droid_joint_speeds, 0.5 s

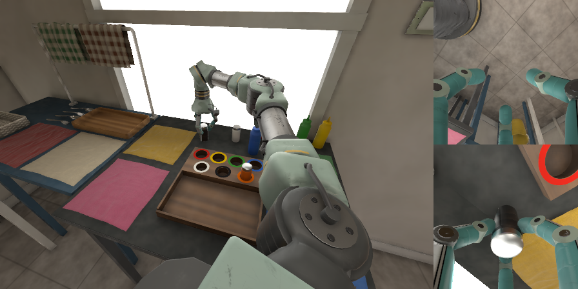R joints 98 63 -99 57 -121 109 94, 508 -590 88, 0 0 -100, 72 70 0, 32, tips 0 -23 146, 22 13 146, -21 12 146. L joints 101 58 -79 114 -127 136 98, 420 300 199, 0 0 -100, 0 100 0, 58, tips 0 37 146, 32 -19 147, -32 -19 147. Torso joints 277. Base. Head -55 38. Camera 75 -72 525, 45 -65 -62, -82 -57 0

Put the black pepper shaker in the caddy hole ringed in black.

[0.24, 0.33, -0.03, 0.80, -0.15, 0.25, 0.13, 0.88, 0.000, 0.000, 0.000, 0.000, 0.000, 0.000, 0.000, 0.000, 0.000, 0.00, 0.00, 0.00, 0.00, 0.00, 0.00, 0.00, 0.60, 0.000, 0.000, 0.000, 0.000, 0.000, 0.000, 0.000, 0.000, 0.000, 0.000, 0.000, 0.000, 0.000, 0.00, 0.00]
